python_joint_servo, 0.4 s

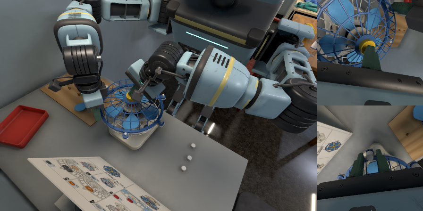R joints 128 30 -98 83 -82 87 -98, 581 -173 177, 0 0 -100, -50 -86 0, 30. L joints 125 13 -88 94 101 -62 79, 472 -106 231, 0 -52 -85, -1 -85 52, 0. Torso joints 381. Base. Camera 789 164 644, -59 -31 -75, -55 83 10
right.servo_j([2.232, 0.532, -1.716, 1.443, -1.430, 1.524, -1.716])
right.gripper.move(0.030)
left.servo_j([2.181, 0.234, -1.531, 1.647, 1.770, -1.089, 1.385])
left.gripper.move(0.000)
torso.move(0.381)
base.move(0.000, 0.000, 0.000)

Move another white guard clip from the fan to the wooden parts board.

right.servo_j([2.236, 0.529, -1.713, 1.436, -1.428, 1.529, -1.721])
right.gripper.move(0.000)
left.servo_j([2.169, 0.225, -1.547, 1.640, 1.763, -1.088, 1.385])
